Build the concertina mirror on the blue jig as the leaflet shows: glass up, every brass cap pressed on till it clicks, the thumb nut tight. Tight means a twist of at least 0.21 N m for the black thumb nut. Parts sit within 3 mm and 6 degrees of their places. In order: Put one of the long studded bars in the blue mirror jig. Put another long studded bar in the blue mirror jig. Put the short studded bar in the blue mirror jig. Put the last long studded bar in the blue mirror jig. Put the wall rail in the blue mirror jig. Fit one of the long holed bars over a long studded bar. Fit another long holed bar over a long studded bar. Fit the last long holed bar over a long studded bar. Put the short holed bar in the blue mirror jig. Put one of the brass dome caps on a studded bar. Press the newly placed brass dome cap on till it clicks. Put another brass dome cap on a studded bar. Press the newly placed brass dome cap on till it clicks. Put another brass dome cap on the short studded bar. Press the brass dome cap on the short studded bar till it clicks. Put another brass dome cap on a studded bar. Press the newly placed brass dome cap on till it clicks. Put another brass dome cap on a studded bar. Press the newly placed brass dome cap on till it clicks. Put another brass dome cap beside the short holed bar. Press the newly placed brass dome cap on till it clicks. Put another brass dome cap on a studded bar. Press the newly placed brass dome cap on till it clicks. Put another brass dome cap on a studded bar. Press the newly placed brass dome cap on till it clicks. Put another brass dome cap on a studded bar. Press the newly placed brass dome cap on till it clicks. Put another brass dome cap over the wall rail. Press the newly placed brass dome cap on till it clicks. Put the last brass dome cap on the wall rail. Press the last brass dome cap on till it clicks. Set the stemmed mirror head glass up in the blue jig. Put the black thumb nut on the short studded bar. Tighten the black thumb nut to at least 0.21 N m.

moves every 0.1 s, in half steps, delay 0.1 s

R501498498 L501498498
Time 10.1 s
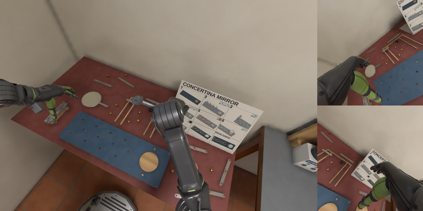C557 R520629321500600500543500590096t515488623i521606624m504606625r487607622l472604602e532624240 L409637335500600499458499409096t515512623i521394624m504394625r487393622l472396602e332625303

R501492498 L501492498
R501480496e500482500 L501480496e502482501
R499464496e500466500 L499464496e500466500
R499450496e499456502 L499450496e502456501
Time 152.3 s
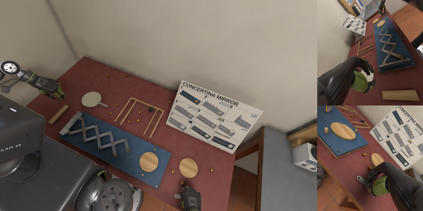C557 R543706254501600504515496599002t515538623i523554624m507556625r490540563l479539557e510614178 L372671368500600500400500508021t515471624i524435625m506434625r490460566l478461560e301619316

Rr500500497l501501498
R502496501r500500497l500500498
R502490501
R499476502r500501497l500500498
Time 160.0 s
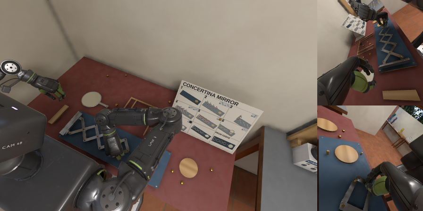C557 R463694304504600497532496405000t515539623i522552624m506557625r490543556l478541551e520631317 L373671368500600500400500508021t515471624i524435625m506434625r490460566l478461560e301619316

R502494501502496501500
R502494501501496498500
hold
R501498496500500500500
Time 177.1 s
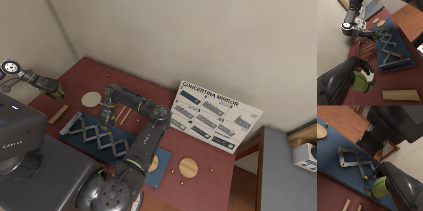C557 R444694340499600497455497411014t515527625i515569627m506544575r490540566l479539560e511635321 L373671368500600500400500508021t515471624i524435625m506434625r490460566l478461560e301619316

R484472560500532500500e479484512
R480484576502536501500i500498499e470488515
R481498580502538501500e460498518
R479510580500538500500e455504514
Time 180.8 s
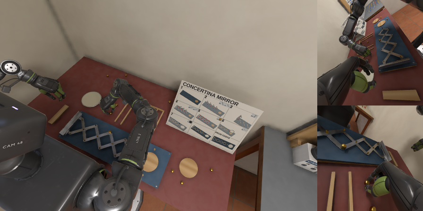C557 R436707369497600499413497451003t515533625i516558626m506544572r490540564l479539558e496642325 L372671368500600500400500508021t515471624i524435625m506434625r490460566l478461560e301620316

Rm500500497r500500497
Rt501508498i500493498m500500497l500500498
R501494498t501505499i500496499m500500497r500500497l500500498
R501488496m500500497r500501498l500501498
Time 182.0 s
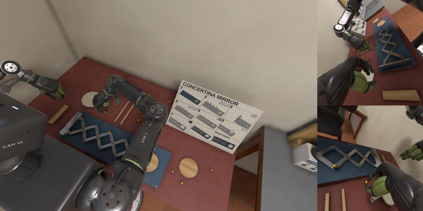C557 R431689361498600499408498462003t515533625i516558625m506544567r490541560l478540554e506634324 L373671368500600500400500508021t515471624i524435625m506434625r490460566l478461560e301619316

R453502427499520502500e517494493
R462514438500518500500e510500495
R473520455500516500500e503502499
R484528473499512502500e498510499
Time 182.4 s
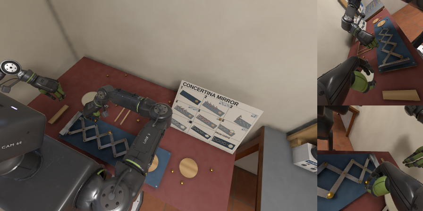C557 R421691347498600499403498476003t515533625i516558625m506544567r490541560l478540554e511632322 L372671368500600500400500508021t515471624i524435625m506434625r490460566l478461560e301619316

R494524487499506502500e498510499
R498512493
R501502496
hold
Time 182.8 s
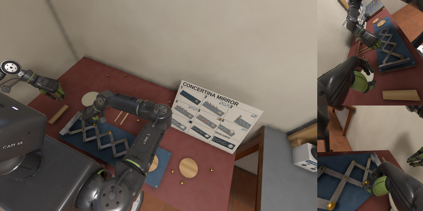C557 R420695345497600499402497480003t515533625i516558625m506544567r490541560l478540554e511633322 L373671368500600500400500508021t515471624i524435625m506434625r490460566l478461560e301620316

hold
R501500498
R500504500
R499506502
R501506504
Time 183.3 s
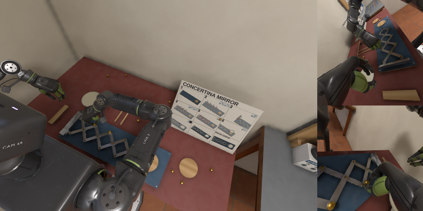C557 R420696345497600499402497480003t515533625i516558625m506544567r490541560l478540554e511634322 L373671368500600500400500508021t515471624i524435625m506434625r490460566l478461560e301620316

R501506503
R501508498500502500500
R501510498
R501508498
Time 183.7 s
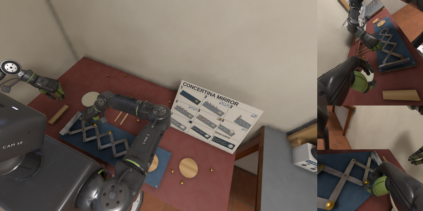C557 R420698346497600499402497480003t515533625i516558625m506544567r490541560l478540554e510635322 L372671368500600500400500508021t515471624i524435625m506434625r490460566l478461560e301620316

R501506496
R501504496
R501504498
hold
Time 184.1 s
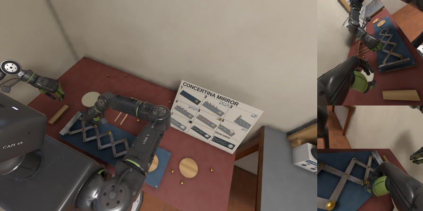C557 R420699346497600499402497481003t515533625i516558625m506544567r490541560l478540554e510636321 L373671368500600500400500508021t515471624i524435625m506434625r490460566l478461560e301620316

hold
hold
hold
Rt501503499i500498499m500500501l500500501
Rt500501500i500499500m500500501l500500501
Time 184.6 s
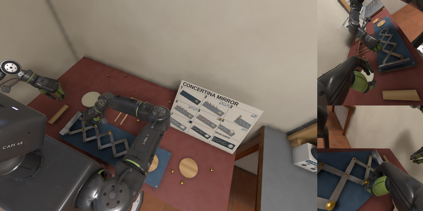C557 R420700346497600499402497481003t515533625i516558625m506544567r490541560l478540554e510637321 L372671368500600500400500508021t515471624i524435625m506434625r490460566l478461560e301620316

Rt500498500i500502500m500500499l500500499
Rt500496500i500504500m500500499l500500499
Rt500495500i500505500
R501500496t500497500i499504500m500500501r500500501l500500501
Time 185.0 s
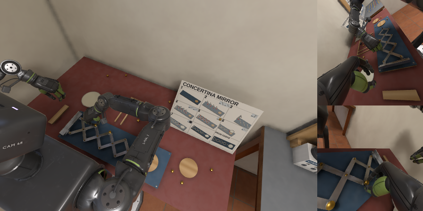C557 R420700346497600499402497481006t515531625i516559625m506544567r490541560l478540554e510637321 L372671368500600500400500508021t515471624i524435625m506434625r490460566l478461560e301620316

Ri499503500m500499503r500500502
Rt500501499m500499505r500501503l500500502
Rm500500505r500501503
R501496498m500500503r500500502l500500502
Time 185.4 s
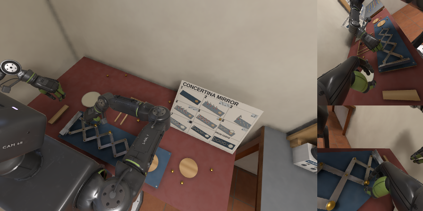C557 R420700346497600499402497481011t515528625i515564625m506543570r490541561l478540555e510637321 L373671368500600500400500508021t515471624i524435625m506434625r490460566l478461560e301620316

R503494499m500500502r500500502
R504486499m500500502l500500502
R509480499r500500502
R517480500r500499501l501500502
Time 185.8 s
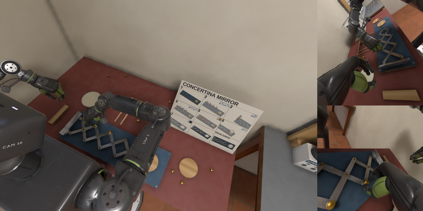C557 R420699346497600499402497481010t515529624i515564625m507543573r490542564l478540557e510636321 L372671368500600500400500508021t515471624i524435625m506434625r490460566l478461560e301620316

R523486500r500499501
R523494501r500499501
R517500500l500499501
R509502499
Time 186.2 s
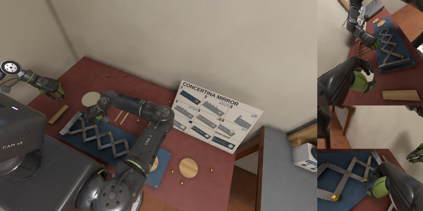C557 R424696346497600499402497481010t515529624i515564625m507543574r490541565l479540559e513635320 L373671368500600500400500508021t515471624i524435625m506434625r490460566l478461560e301620316

R503504497
R499506497
R501510498
R501516496
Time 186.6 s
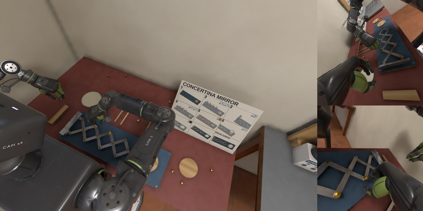C557 R425697347497600499402496481010t515529624i515563625m507543574r490540566l478539559e514636320 L372671368500600500400500508021t515471624i524435625m506434625r490460566l478461560e301620316

R503518497
Ri499503501
Ri499504501
Ri499505502
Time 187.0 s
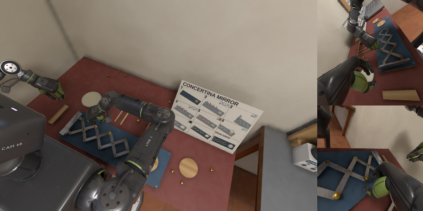C557 R424697347496600499402495481008t515529624i516561624m507543574r490540566l478539559e514637319 L372671368500600500400500508021t515471624i524435625m506434625r490460566l478461560e301620316

hold
R505512498i499506502
R505500498i499507502
R507488498t500497500i499511502e501480504
R509470499501502498500i499511501
R523458501501506498500i500503500
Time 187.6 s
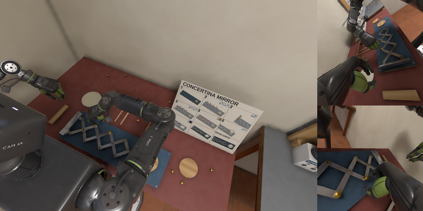C557 R425696347497600499402496481012t515529624i515567626m507543574r490540566l478539559e514635320 L373671368500600500400500508021t515471624i524435625m506434625r490460566l478461560e301620316

R549460504500510500500i500497499
R573470508502512501500
R588484513500512500500
R596494516500512500500e555494457
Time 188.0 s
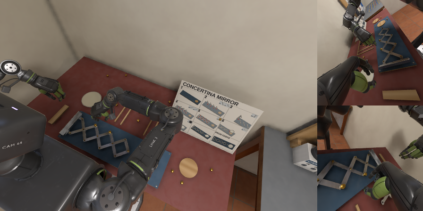C557 R435689348497600500401497487015t515526624i515569626m507543574r490540566l478539559e523630316 L372671368500600500400500508021t515471624i524435625m506434625r490460566l478461560e301620316

R598498517500514500500e554496453
R597498514500514500500i500499500e547498455
R595500513500514500500e543496455
R597502514501514498500e538500456
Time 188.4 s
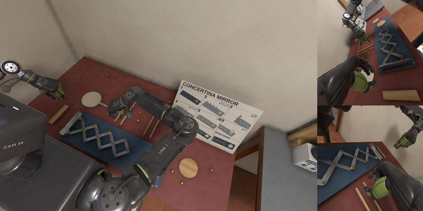C557 R455688352496600500400496497015t515526624i515568626m507543574r490540566l478539559e535630305 L373671368500600500400500508021t515471624i524435625m506434625r490460566l478461560e301620316

R597508514501512498500e531508460
R587518513500512500500e525510464
R564532509500512500500
R540544505498510499500
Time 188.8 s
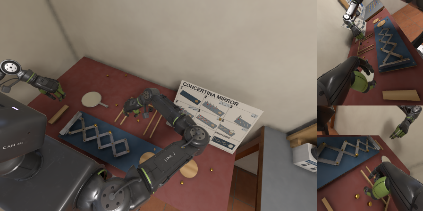C557 R475690356497600501400497507015t515526624i515568626m507543574r490540566l478539559e542631296 L373671368500600500400500508021t515471624i524435625m506434625r490460566l478461560e301619316

R518542502500506500500
R507532498
R503516497501502498500
hold
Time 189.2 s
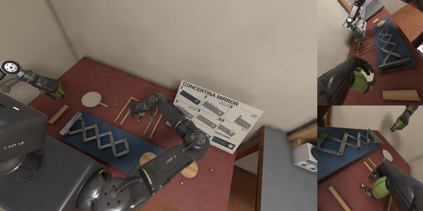C557 R481699357496600500401496512015t515526624i515568626m507543574r490540566l478539559e543635294 L372671368500600500400500508021t515471624i524435625m506434625r490460566l478461560e301620316

R499498497
hold
hold
R501500498
R503510499
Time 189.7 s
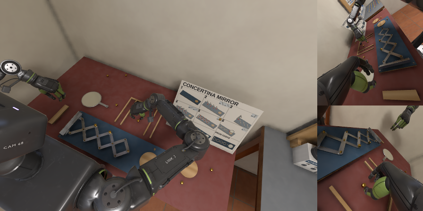C557 R481700357497600500401497512015t515526624i515568626m507543574r490540566l478539559e543635294 L372671368500600500400500508021t515471624i524435625m506434625r490460566l478461560e301620316

R504524501501498503500
R502528501
R501526498
R501520498
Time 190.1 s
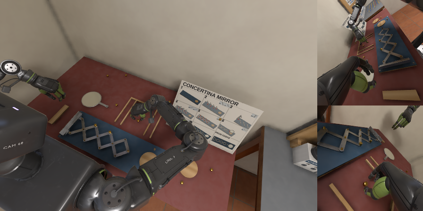C557 R481704357496600500401496511015t515526624i515568626m507543574r490540566l478539559e542638294 L373671368500600500400500508021t515471624i524435625m506434625r490460566l478461560e301620316

R501514498
R501508498
R501508496t499500501
R501506496
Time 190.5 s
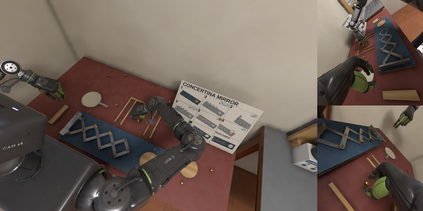C557 R481707357496600501401496511015t516526624i515568626m507543574r490540566l478539559e541640295 L372671368500600500400500508021t515471624i524435625m506434625r490460566l478461560e301619316

R501504496500500500500t498502501i500495500
R501502496t499505500i501494500
Rt499506500i501494500
R501502496t499507500i501494500
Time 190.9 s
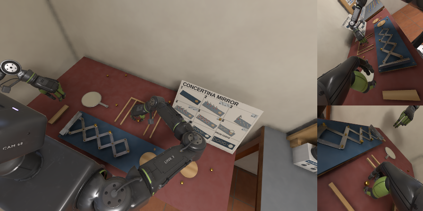C557 R481706357497600501401497512012t516527625i515565626m507543574r490540566l478539559e541639295 L372671368500600500400500508021t515471624i524435625m506434625r490460566l478461560e301620316

R501500496t499507500i500494500
Rt499507499i500494500
Rt500508499i501494500
Rt500507498i501495498
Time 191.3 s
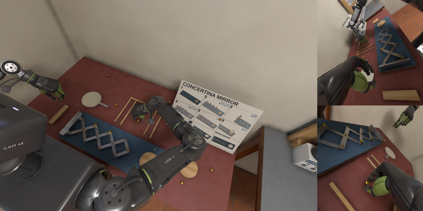C557 R481706357497600501401497512004t515532625i516559626m507543574r490540566l478539559e541639295 L373671368500600500400500508021t515471624i524435625m506434625r490460566l478461560e301620316

Rt501510497i502491496m500500497r500500497l501500498
Rt501511496i502490496
Rt501512497i501489497m500500497l501501497
Rt501512497i501490497m500500497r500500497
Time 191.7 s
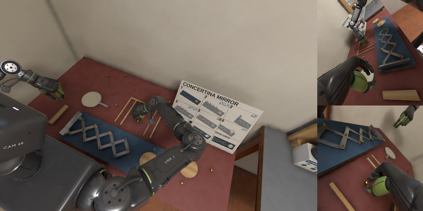C557 R481706357497600501401497512003t515533625i516557625m507543572r490540564l479539558e541640294 L373671368500600500400500508021t515471624i524435625m506434625r490460566l478461560e301620316

Rt501510497i501491497m500500497l501500498
Rt502511497i502490497m500500497r500500497l500500498
Rm500500497r500500497l500500498
R501498498m500500497l500500498
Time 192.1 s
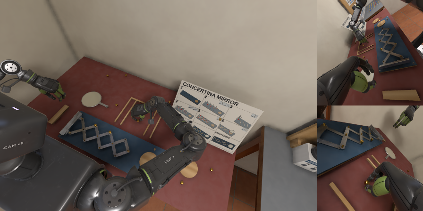C557 R481707357497600501401497511002t515533625i516557626m507544569r490540561l479540555e541640294 L372671368500600500400500508021t515471624i524435625m506434625r490460566l478461560e301620316

R501492498m500500497r500501497l500501498
R501484498t501510498i501491497m500500497l500501498
R499468496t500507498i500494498m500501498
R500452494m500501500r499501500l500500501
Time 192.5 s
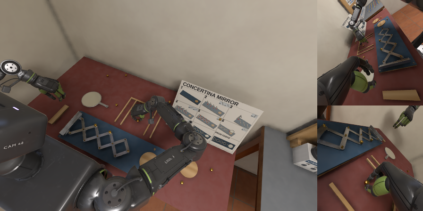C557 R481705357497600501401497511002t515534625i516558626m507544565r491541558l479541553e541639294 L373671368500600500400500508021t515471624i524435625m506434625r490460566l478461560e301620316

R493438483500506500500t501507498m500500502r499501502
R484430465500514500500m500500503
R474442440500518500500e530456462
R462462419500520500500
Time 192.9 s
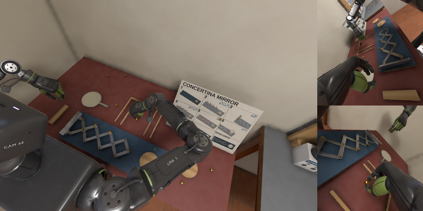C557 R479693354497600501401497516003t515534625i516558626m507544566r490542559l478541554e545633291 L373671368500600500400500508021t515471624i524435625m506434625r490460566l478461560e301620316

R456482407500522500500i501492497l501499501
R455496404499522502500t501508498
R458508414497520501500t501509498i502491497m500500499l501500500
R465516429497516501500t501510497i502490497m500500498r500500499l500501499
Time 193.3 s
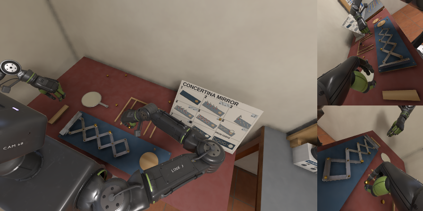C557 R470689336497600502405497531003t515533625i516558626m507544567r490542559l479540554e551627281 L372671368500600500400500508021t515471624i524435625m506434625r490460566l478461560e301620316

R477524450499512502500t501511497m500500497r500501498l500501498e502510488
R488530473499510502500t501510497i501491497r500501497
R496522488t501508498i501492498
R498508493500502500500t500506498i500494498r500499500
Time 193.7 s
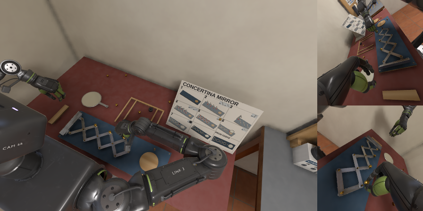C557 R465694325497600502409496541002t516534625i516558626m507545565r490543558l478541553e552629278 L372671368500600500400500508021t515471624i524435625m506434625r490460566l478461560e301619316

Rm500500502r500499502l500500501
Ri501493498
R503500499i501494498m500499503r500500502l501499502
R504502501
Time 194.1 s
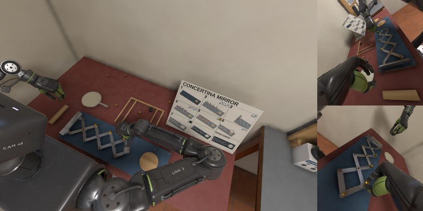C557 R465695324497600502409496542003t515533625i516558626m507544566r490542559l478541553e552630278 L372671368500600500400500508021t515471624i524435625m506434625r490460566l478461560e301619316

R506506502
R506508502
R506508502
R504508501
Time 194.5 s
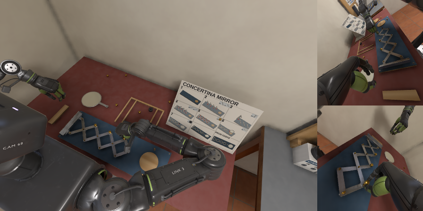C557 R465696325497600501409497542003t515533625i516558626m507544568r490542560l479540554e552631278 L372671368500600500400500508021t515471624i524435625m506434625r490460566l478461560e301619316

R502510501
R501510498
R501506496
R501506496
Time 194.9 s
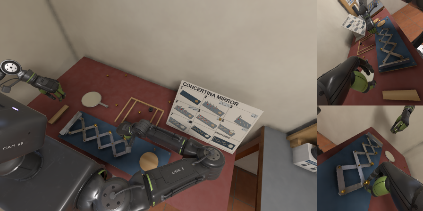C557 R466698326497600502409496542002t515534625i516558626m507544568r490542560l479540554e552632278 L372671368500600500400500508021t515471624i524435625m506434625r490460566l478461560e301619316

R503506497t502506499i501492498
R501506496t502507499
R501504496t502505499i501494498
hold
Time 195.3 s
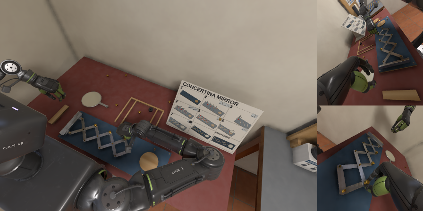C557 R466700325497600501409497542001t515534625i516556626m507544568r490542560l479540554e551633278 L372671368500600500400500508021t515471624i524435625m506434625r490460566l478461560e301619316

Ri501496498
hold
Rt500504499i500497499
R501498498t500501500i500499500
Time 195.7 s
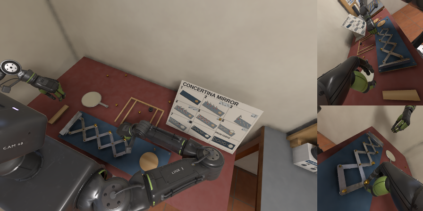C557 R466700325497600501409497542001t515534625i516556625m507544568r490542560l479540554e551633278 L372671368500600500400500508021t515471624i524435625m506434625r490460566l478461560e301619316

Rt500498500i500501500
Rt500496500i499503500
Rt500494500i499507500m500500501r500500501
Ri499507500m500500502r500500502l500500502
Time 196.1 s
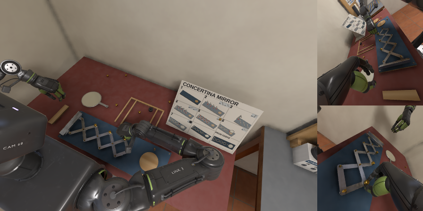C557 R466700325497600501409497542004t515532625i516558625m507544568r490542560l479540554e551633278 L372671368500600500400500508021t515471624i524435625m506434625r490460566l478461560e301619316

Rt500498500m500499503l500499504
Rt500501499i500502500m500499504r500500502l500499504
Rr500500502
Rm499500502r500500502l500500502
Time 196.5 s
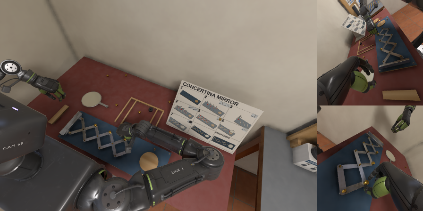C557 R466700325497600501409497542011t515528625i515564625m507543571r490542562l479539558e551633278 L372671368500600500400500508021t515471624i524435625m506434625r490460566l478461560e301619316

R503496497m499501502r500500502
R503488497
R508482494r500499501
R516480491r500499501
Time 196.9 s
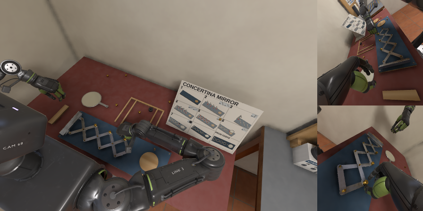C557 R466699325497600501409497542010t515529624i515564625m506543574r490542564l478539560e552632278 L372671368500600500400500508021t515471624i524435625m506434625r490460566l478461560e301619316

R520484486
R520494486r500499501
R516500491
R508502494
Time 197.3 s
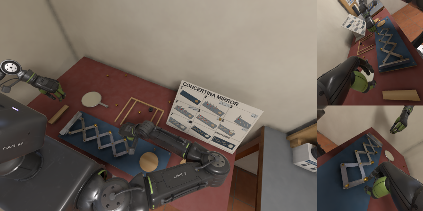C557 R470697323497600502409496542010t515529624i515564625m506543574r490540566l478539560e553630273 L373671368500600500400500508021t515471624i524435625m506434625r490460566l478461560e301619316

R503504497
R501508498
R501512498
R503516497
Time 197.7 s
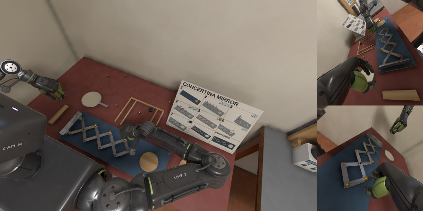C557 R470697323496600502409496542009t515529624i515564625m506543574r490540566l478539560e554630272 L372671368500600500400500508021t515471624i524435625m506434625r490460566l478461560e301619316

R504518495i499501501
Ri499502501
R506518496i499503501
Ri499504501
hold
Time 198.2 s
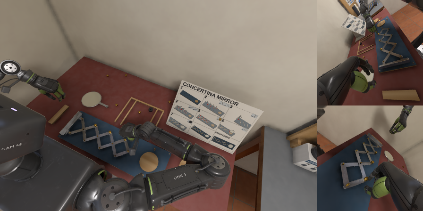C557 R470697323495600503409495542008t515529624i515562624m506543574r490540566l478539560e554631272 L372671368500600500400500508021t515471624i524435625m506434625r490460566l478461560e301619316

R506514496i499505502
R506504496
R505490498t500496500i499509502
R505472504499498497500i499510501
R506458519501494498500i500504500e499470515
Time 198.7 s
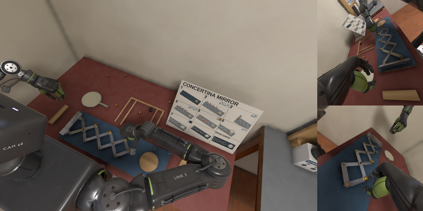C557 R471696323496600502409496542013t515528624i515568626m506544574r490540566l478539560e554630272 L373671368500600500400500508021t515471624i524435625m506434625r490460566l478461560e301620316

R514460547501490498500i500499499
R519472574498486499500i500497499
R523484593498484499500
R524492601500484500500i500499500
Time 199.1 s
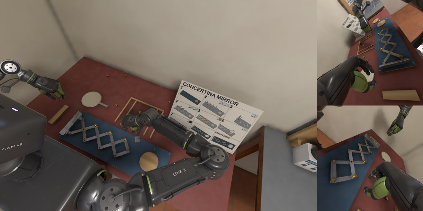C557 R473689335497600501406497534016t515525624i515569626m506544574r490540566l478539560e552625278 L372671368500600500400500508021t515471624i524435625m506434625r490460566l478461560e301619316

R526498602502486501500
R527500600502486501500e461514569
R527506600501484498500e454514573
R525514593501484498500e448520571
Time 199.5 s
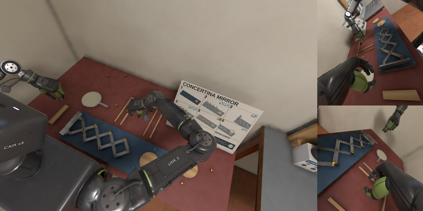C557 R479689358497600500403497523016t515525624i515568626m506544574r490540566l478539560e546628291 L373671368500600500400500508021t515471624i524435625m506434625r490460566l478461560e301620316

R520532572502488501500e453526556
R514544547503490499500
R507546522503492499500
R504534506
